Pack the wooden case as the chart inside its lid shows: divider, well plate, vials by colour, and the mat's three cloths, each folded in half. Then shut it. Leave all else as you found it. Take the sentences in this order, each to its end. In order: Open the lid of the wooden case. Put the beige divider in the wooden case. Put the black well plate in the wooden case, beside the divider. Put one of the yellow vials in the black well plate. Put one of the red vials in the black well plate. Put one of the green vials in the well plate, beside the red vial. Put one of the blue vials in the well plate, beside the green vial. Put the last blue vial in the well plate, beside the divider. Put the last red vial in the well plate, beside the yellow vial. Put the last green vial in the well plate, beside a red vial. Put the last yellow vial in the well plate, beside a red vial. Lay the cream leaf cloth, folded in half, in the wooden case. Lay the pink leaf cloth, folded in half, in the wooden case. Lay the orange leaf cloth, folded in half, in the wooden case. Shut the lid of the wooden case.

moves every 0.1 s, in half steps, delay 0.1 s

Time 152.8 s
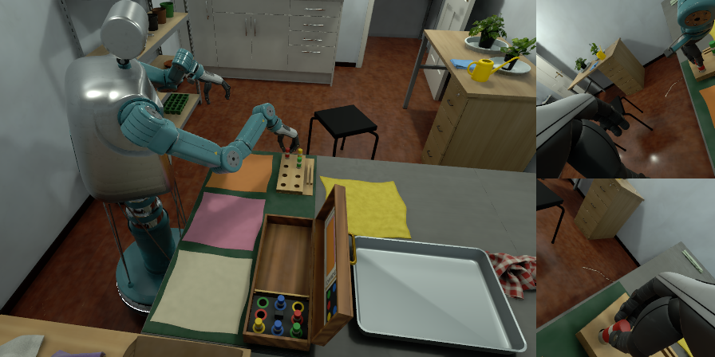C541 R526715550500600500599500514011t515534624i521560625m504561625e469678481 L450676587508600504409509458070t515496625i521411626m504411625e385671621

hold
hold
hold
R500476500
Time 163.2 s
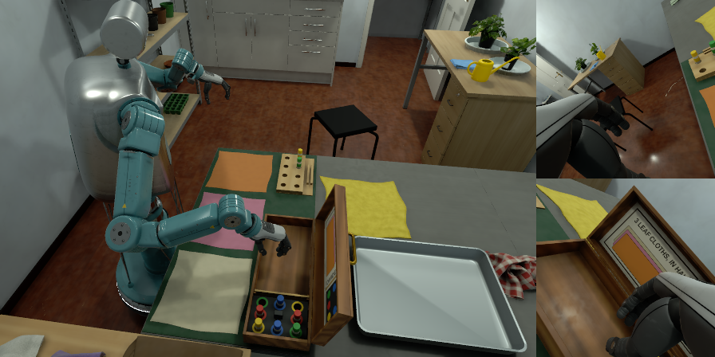C541 R510702407500600499599500514028t515526624i521568625m504568625e417673394 L450675587508600504409509458070t515496625i521411626m504411625e385671621

R539498598
R537498598
R535498599
R533498599
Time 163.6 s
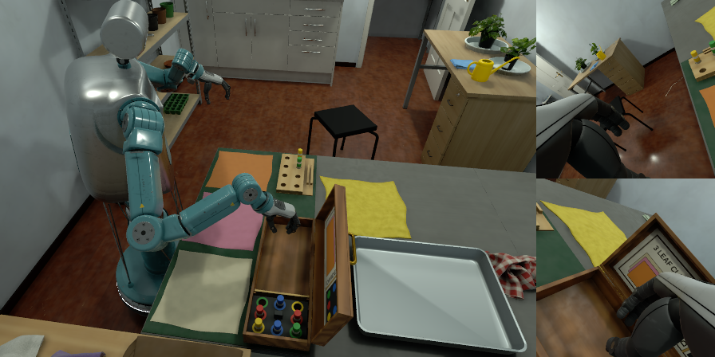C541 R518702428500600499599501513028t515526624i521568625m504568625e430673395 L450675587508600504409509458070t515496625i521411626m504411625e385671621

R532498601
R528500602
R524500604
R522500604
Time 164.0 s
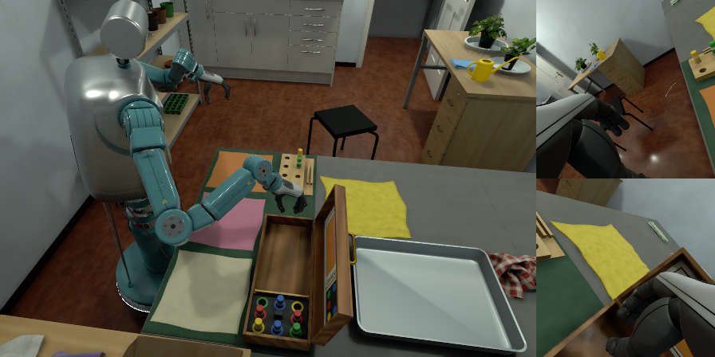C541 R524702450500600499599500513028t515526624i521568625m504568625e446672401 L450675587508600504409509458070t515496625i521411626m504411625e385671621

R520500604
R520502604
R520502604
R520502604
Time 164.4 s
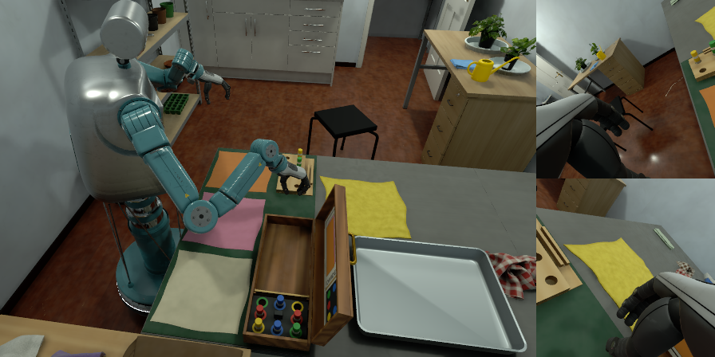C541 R529702472500600499599500513028t515526624i521568625m504568625e460677416 L450675587508600504409509458070t515496625i521411626m504411625e385671621

R518502605
R518502605
R518502605
R516502603
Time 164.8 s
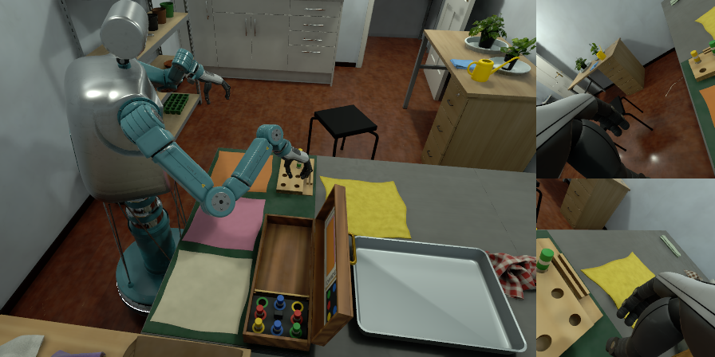C541 R533702494499600499599501514028t515526624i521568625m504568625e468681436 L450675587508600504409509458070t515496625i521411626m504411625e385671621

R516504605
R516506605
R514514601
R513522595
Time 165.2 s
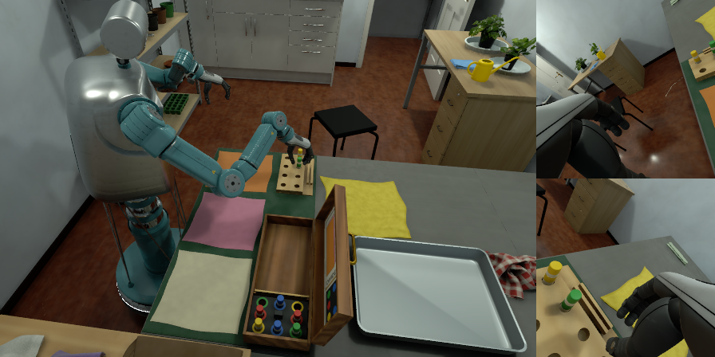C541 R536703516499600499599501514028t515526624i521568625m504568625e473680456 L450675587508600504409509458070t515496625i521411626m504411625e385671621

R508526574
R505526548
R502518522
hold
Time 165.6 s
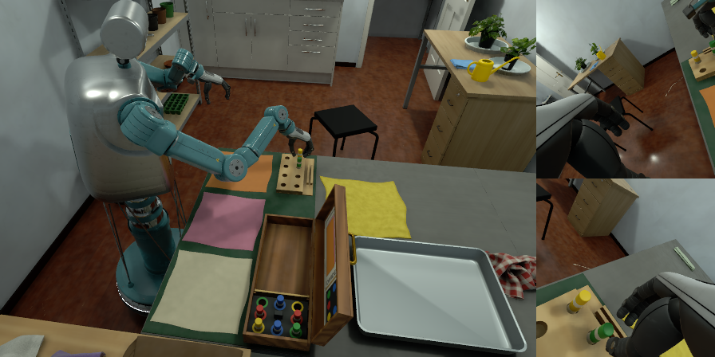C541 R538708532499600499599501514028t515526624i521568625m504568625e474677470 L450676587508600504409509458070t515496625i521411626m504411625e385671621

hold
hold
R500508500
R500516500502500500500
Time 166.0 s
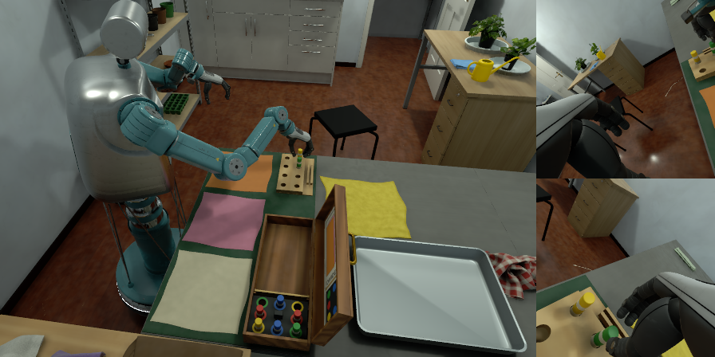C541 R538709533500600500599500514028t515526624i521568625m504568625e473677470 L450675587508600504409509458070t515496625i521411626m504411625e385671621

R500524500
R502526498
R500524500
R500518500
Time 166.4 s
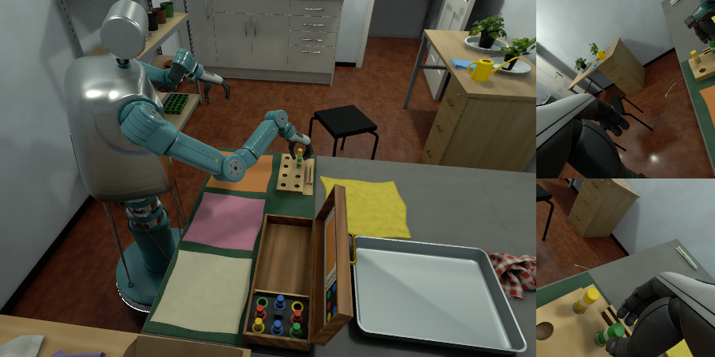C541 R538713533500600500599500514028t515526624i521568625m504568625e472678470 L450676587508600504409509458070t515496625i521411626m504411625e385671621

R500510500
hold
hold
Rt500503500i500498500m500497500
Rt500505500i500495500m500495500
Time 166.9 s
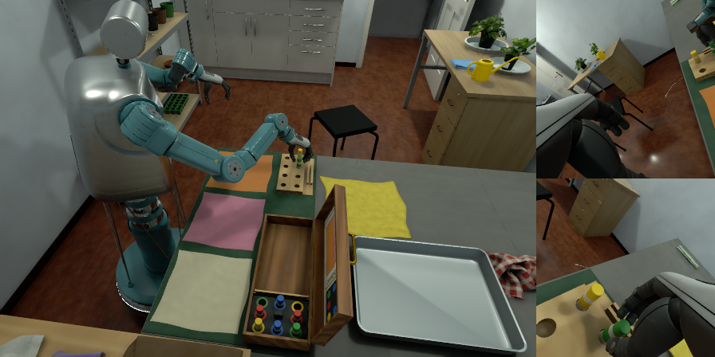C541 R538716533500600500599500514028t515526624i521568625m504568625e472679470 L450675587508600504409509458070t515496625i521411626m504411625e385671621

Rm500495500
Rt500504500i500495500m500495500
Rt500504500i500495500m500495500
hold
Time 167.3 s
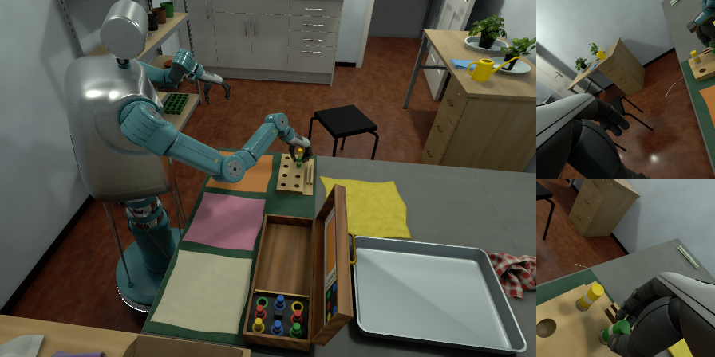C541 R538716533500600501599500514017t515530624i521563625m504563625e472679470 L450675587508600504409509458070t515496625i521411626m504411625e385671621

Rt500501499i500499499m500499499
Rt501507498i499497499m500498499
Rt501512496i499493497m500497498
Rt501513496m500496498
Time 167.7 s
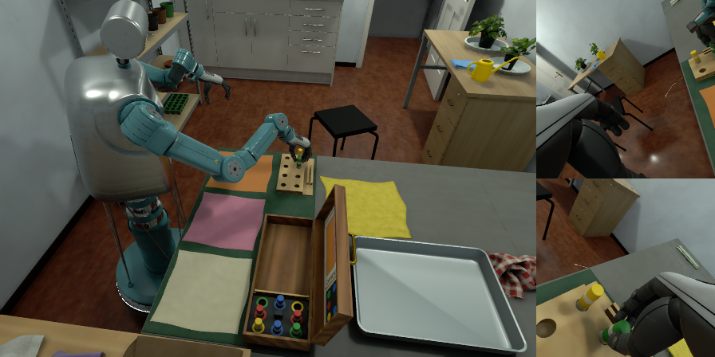C541 R538716533500600501599500514014t515532624i521561625m504560625e472679470 L450676587508600504409509458070t515496625i521411626m504411625e385671621

Ri500492497m500495498
Rt501510497i500493498
Rt501507498i500495499m500497499
hold
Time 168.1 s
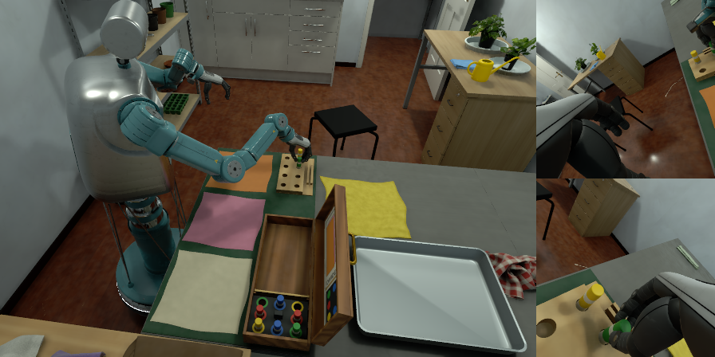C541 R538716533500600501599500514011t515534624i521560625m504560625e472679470 L450675587508600504409509458070t515496625i521411626m504411625e385671621

hold
Rt500508498
hold
hold
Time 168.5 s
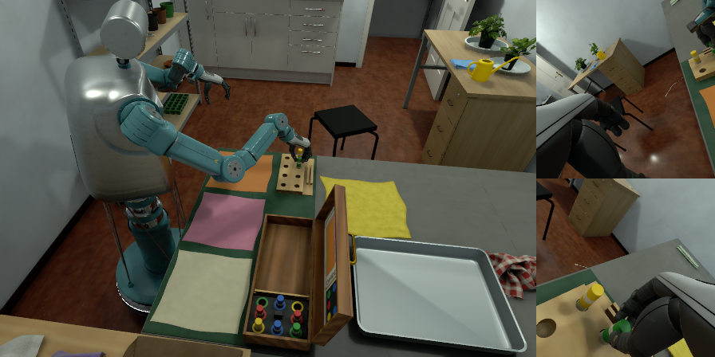C541 R538716533500600501599500514012t515533624i521560625m504560625e472679470 L450675587508600504409509458070t515496625i521411626m504411625e385671621

R500474500
R500446498
R499424488
R495418472
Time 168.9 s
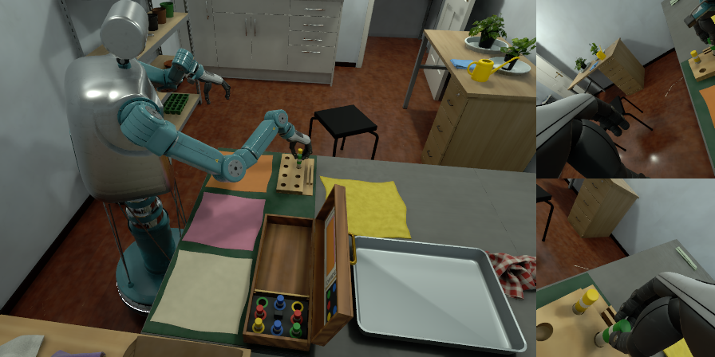C541 R538710533500600501599500514012t515533624i521560625m504560625e473678470 L450676587508600504409509458070t515496625i521411626m504411625e385671621

R492434445498500500500i499494498
R487458421t501510497i499493498m500496499e506504431
R483482405t501511496m500496498
R481494400t501512496i500492497
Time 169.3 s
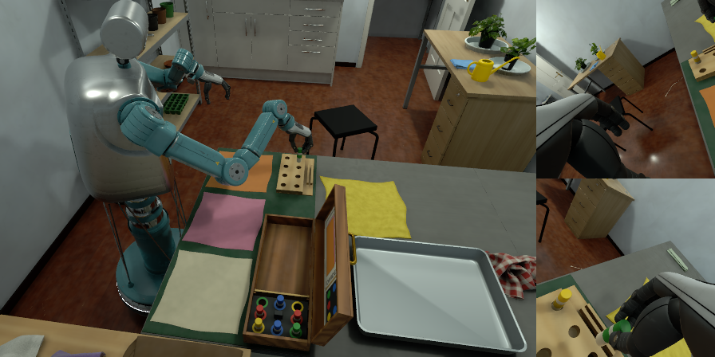C541 R536697522501600500599499514012t515533624i521560625m504560625e475677462 L450676587508600504409509458070t515496625i521411626m504411625e385671621

R477498400t501513496i500491497m501495498
R477498400
R477500400
R475500400
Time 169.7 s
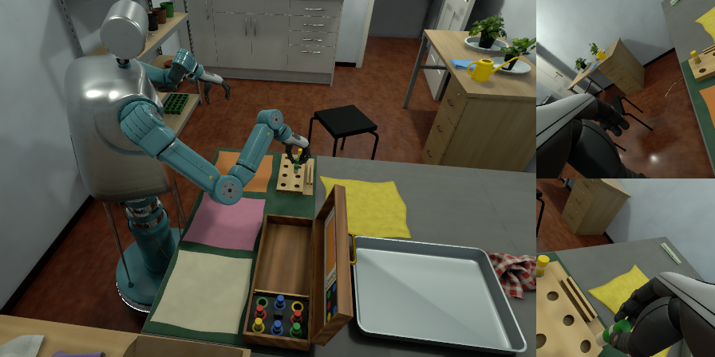C541 R532695501501600500599499514011t515534624i522559625m504560625e471680443 L450676587508600504409509458070t515496625i521411626m504411625e385671621

R475500402
R475500402
R475500402500500500500
R475498400
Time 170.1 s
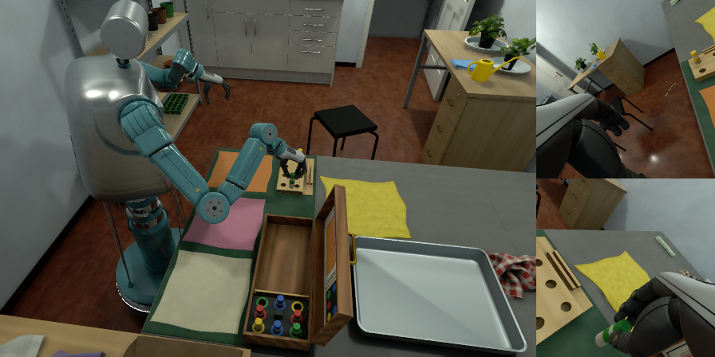C541 R527695480501600500599499514011t515534624i522559625m504560625e463680424 L450676587508600504409509459070t515496625i521411626m504411625e385671621

R477498400
R477500402
R475502402
R475500402
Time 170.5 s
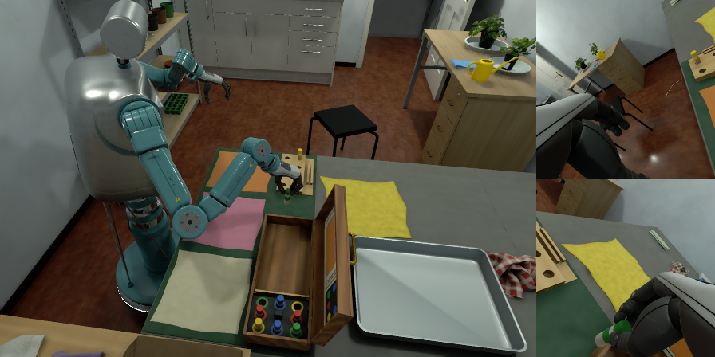C541 R522695459501600500599499514010t515534624i522558625m504560625e451676406 L450675587508600504409509459070t515496625i521411626m504411625e385671621

R475500402
R473500402
R473500400
R473500400
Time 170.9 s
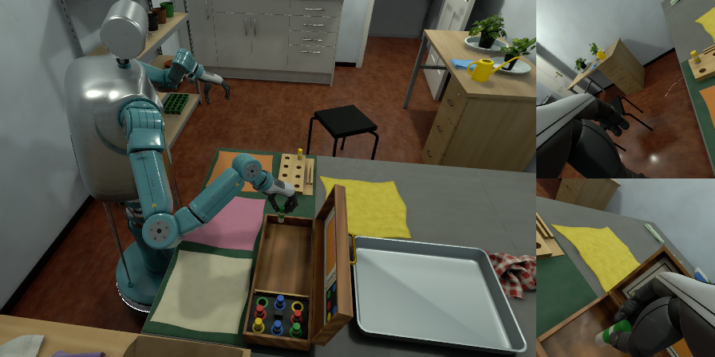C541 R516695438501600501599499514010t515534624i522558625m504560625e435674398 L450676587508600504409509459070t515496625i521411626m504411625e385671621

R473500402
R473500402
R473500402
R475500402
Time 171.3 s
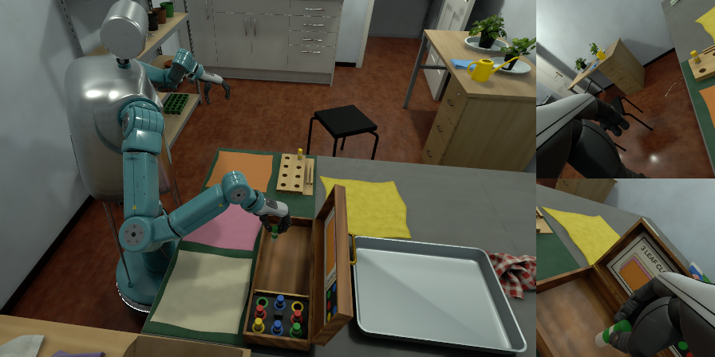C541 R510695417501600500599499514010t515534624i522558625m504560625e422675396 L450676587508600504409509458070t515496625i521411626m504411625e385671621

R477500402
R479502400
R482502399
R485506401
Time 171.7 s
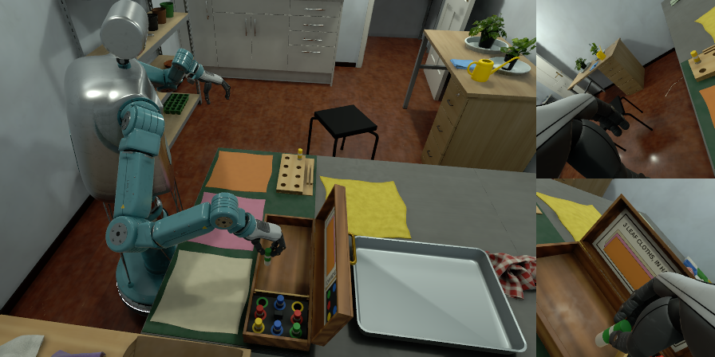C541 R505695396501600500599499514010t515534624i522558625m504560625e415673395 L450676587508600504409509458070t515496625i521411626m504411625e385671621

R488520411
R489538425
R495546454498500500500
R498542484
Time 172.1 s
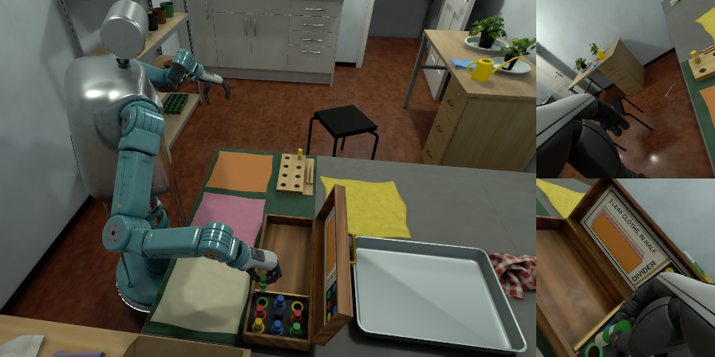C541 R503699377501600501599499514010t515534624i522558625m504560625e415672393 L450675587508600504409509458070t515496625i521411626m504411625e385671621

R500526500i499493498m500493498
Rt501508498i499496499m500495498
hold
R500500500
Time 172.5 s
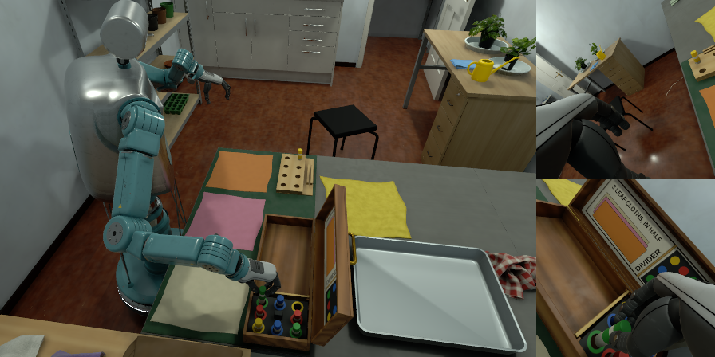C541 R503705375501600500599499514011t515534624i522558625m504560626e414673395 L450676587508600504409509458070t515496625i521411626m504411625e385671621

hold
R502502502
R502504502500500502500
R502506502
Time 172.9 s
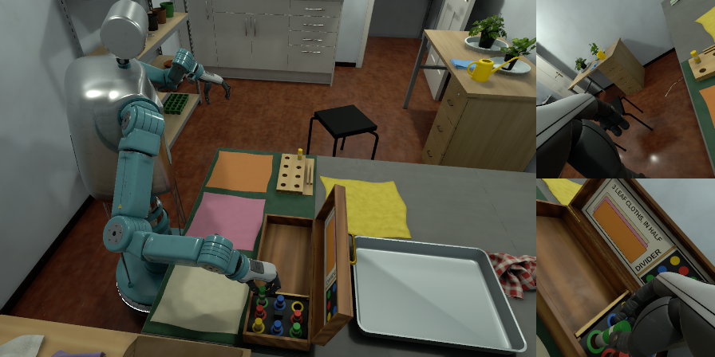C541 R503706375501600500599499514011t515533624i521559625m504560625e414673395 L450675587508600504409509458070t515496625i521411626m504411625e385671621

hold
R500506500
R500506500
R500506500
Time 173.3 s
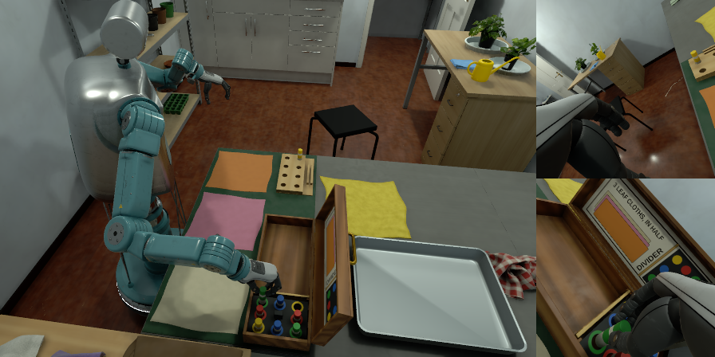C541 R503707375500600500599500514011t515533624i521559625m504560625e415673395 L450675587508600504409509458070t515496625i521411626m504411625e385671621

R500506500
R500508500
R500510500
R500510500
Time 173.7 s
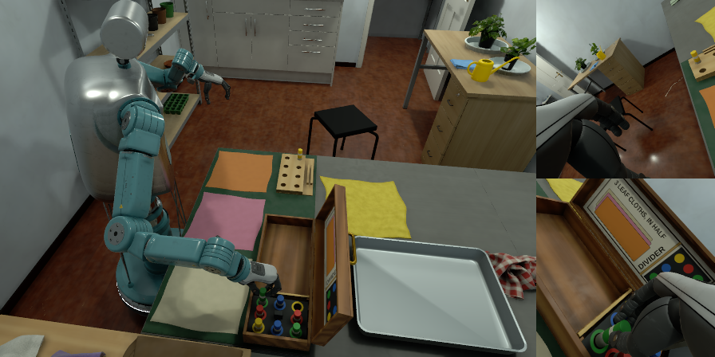C541 R503708376500600500599500514011t515533624i521559625m504560625e415674395 L450675587508600504409509458070t515496625i521411626m504411625e385671621

R500510500t499508498
R500512500
R500512500
R500512500
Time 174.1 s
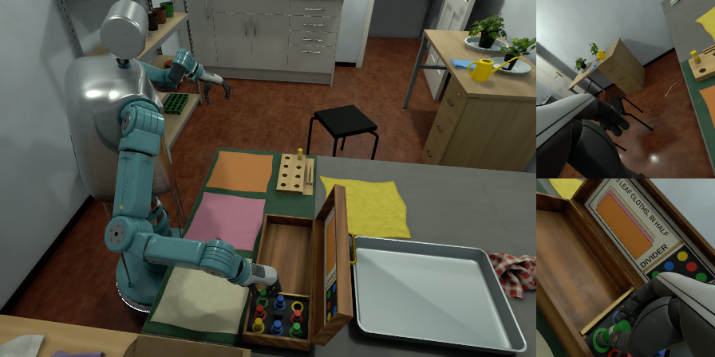C541 R503710376500600500599500514011t515533624i521558625m504560625e415675396 L450675587508600504409509458070t515496625i521411626m504411625e385671621

R500512500
R500510500
R500510500t500508498i499497499
R500508500
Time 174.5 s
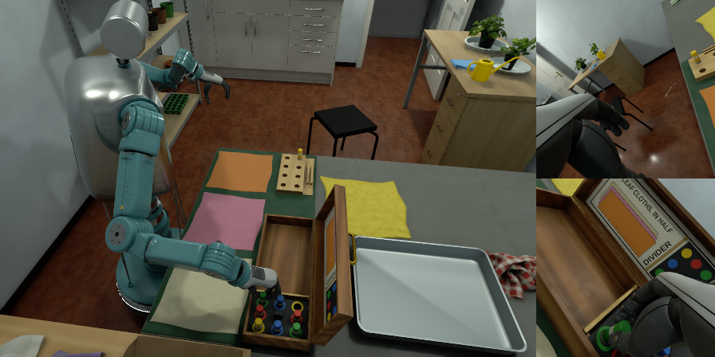C541 R503713376500600500599500514011t515533624i521558625m504560625e415675396 L450675587508600504409509458070t515496625i521411626m504411625e385671621

R500508500
R500506500t500507498
R500506500
R500506500
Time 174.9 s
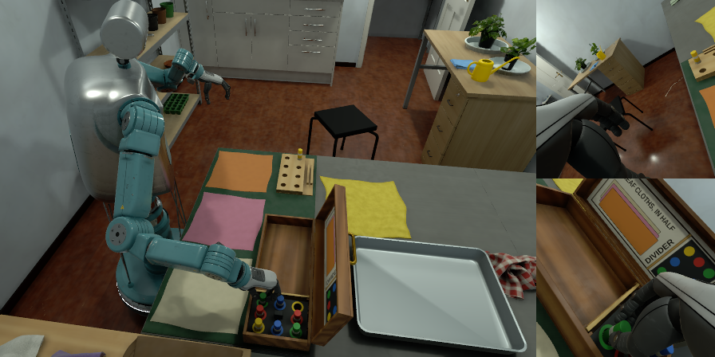C541 R503715376500600500599500514011t515533624i521559625m504560625e415676397 L450675587508600504409509458070t515496625i521411626m504411625e385671621

R500508500
R500500500t500509497i500496498
Rt500510497
hold
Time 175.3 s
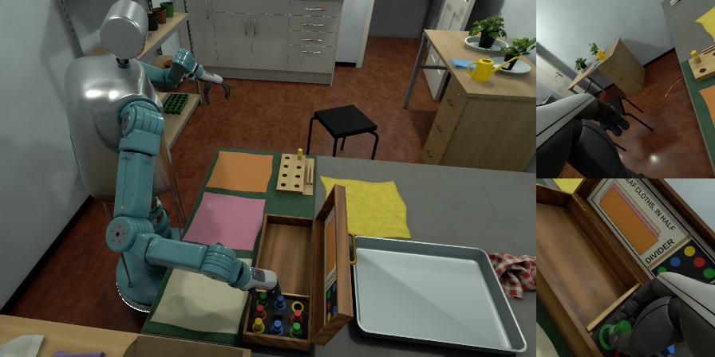C541 R503715376500600500599500514011t515533624i521558625m504559625e415676397 L450676587508600504409509458070t515496625i521411626m504411625e385671621

hold
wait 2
Rt500507498i500497499m500497498
Rt500502500i500499500m500499500
Rt500499500i500501500m500501500
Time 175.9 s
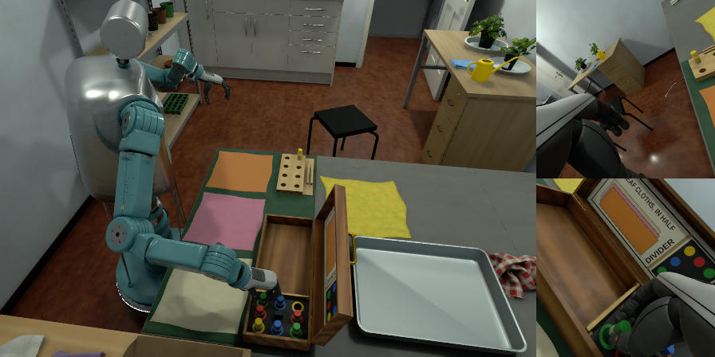C541 R503715376500600500599500514011t515533624i521559625m504560625e415676397 L450675587508600504409509458070t515496625i521411626m504411625e385671621

Rt500499500i500501500m500501500
Rt500498500i500502500m500502500
Rt500498500i500503500m500502500
Rt500494500i500506500m500507500
Rt500495500i500506500
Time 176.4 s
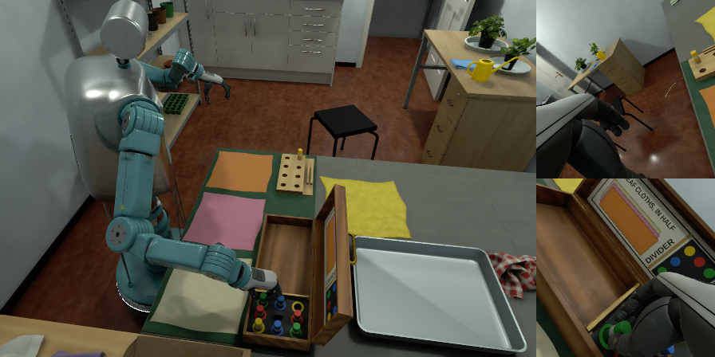C541 R503715376500600500599500514017t515530624i521562625m504563625e415676397 L450675587508600504409509458070t515496625i521411626m504411625e385671621

hold
Ri500503501
hold
hold
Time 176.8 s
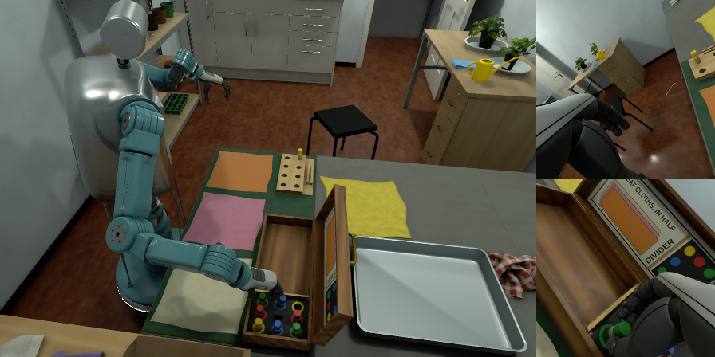C541 R503715376500600500599500514028t515526624i521568626m504568625e415676397 L450675587508600504409509458070t515496625i521411626m504411625e385671621

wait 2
R500474500
R501450506
R504446536
R508458572
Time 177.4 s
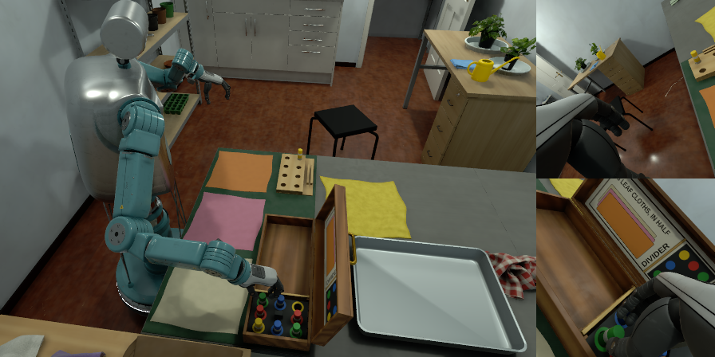C541 R503709376500600500599500514028t515526624i521568626m504569625e415674395 L450675587508600504409509458070t515496625i521411626m504411625e385671621

R513474593
R517486599
R521492600
R525496600
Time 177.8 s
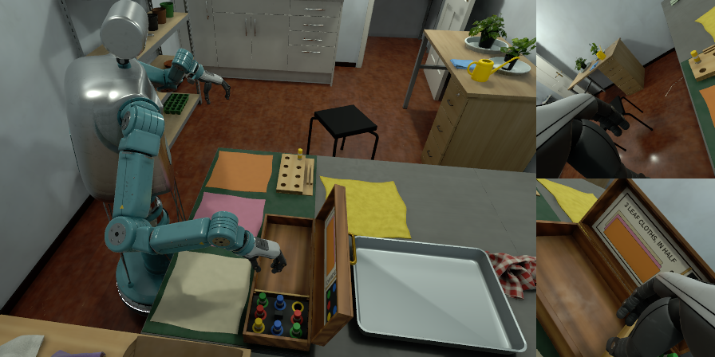C541 R505703394500600499599500514028t515526624i521568626m504569625e414676396 L450676587508600504409509458070t515496625i521411626m504411625e385671621

R531496597
R535496597
R539496596
R539498594
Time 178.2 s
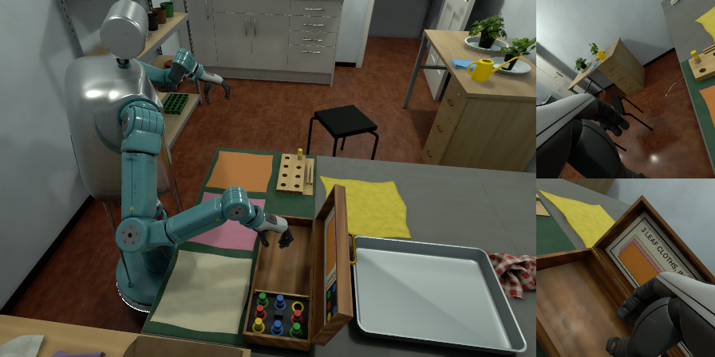C541 R512702414500600499599500514028t515526624i521568626m504569625e421678398 L450675587508600504409509458070t515496625i521411626m504411625e385671621

R539498594
R537498596
R533498597
R531500597
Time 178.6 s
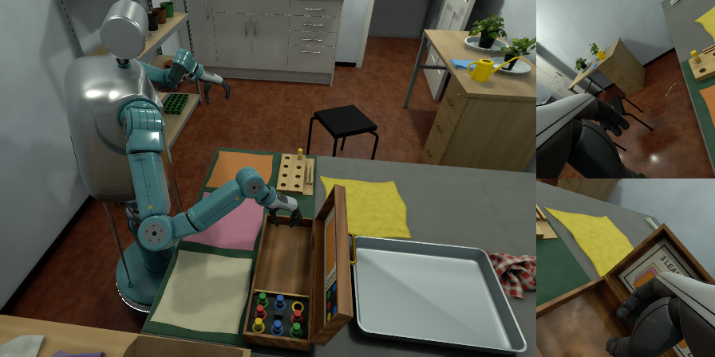C541 R520702435500600499599501514028t515526624i521568626m504569625e435678401 L450675587508600504409509458070t515496625i521411626m504411625e385671621

R527500598
R521500600e558518554
R520500602
R520500602
